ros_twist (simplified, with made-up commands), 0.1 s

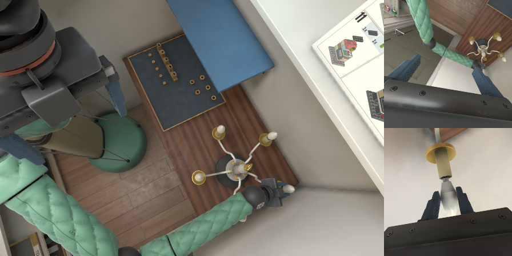R 1018 -485 273, 84 2 -54, -2 100 0, 34. L 463 -316 933, -6 -28 -96, 83 51 -20, 110. Base. Camera 601 -400 1215, 5 24 -97, 99 -11 2

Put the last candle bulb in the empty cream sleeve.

right_twist: {linear: {x: 0.000, y: 0.000, z: 0.000}, angular: {x: 0.00, y: 0.00, z: 0.00}}
right_gripper: {position: 0.046}
left_twist: {linear: {x: 0.000, y: 0.000, z: 0.000}, angular: {x: 0.00, y: 0.00, z: 0.00}}
left_gripper: {position: 0.110}
cmd_vel: {linear: {x: 0.000, y: 0.000}, angular: {z: 0.00}}
